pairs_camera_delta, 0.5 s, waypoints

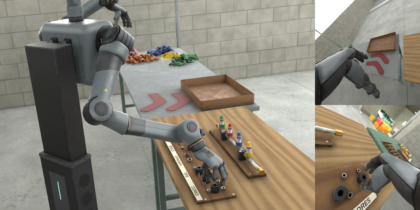R 218 289 1508, 7 94 32, 76 16 -63, 39, tips 17 19 123, 26 75 124, 6 75 124, -13 40 66. L -196 -430 2168, 7 94 34, -61 31 -73, 96, tips 17 13 122, 29 -106 123, 6 -107 125, -18 -107 121. Base. Camera 841, -7 -94 -34

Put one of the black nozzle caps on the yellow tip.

R: position x=+3 y=+10 z=+3 grip=-3 thumb thumb_x=+0 thumb_y=+2 thumb_z=+0 index index_x=+0 index_y=-5 index_z=+0 middle middle_x=+0 middle_y=-3 middle_z=+0 ring ring_x=+0 ring_y=+1 ring_z=+1 | L: position x=+0 y=+0 z=+0 | base forward=+0 left=+0 turn_left=+0.0
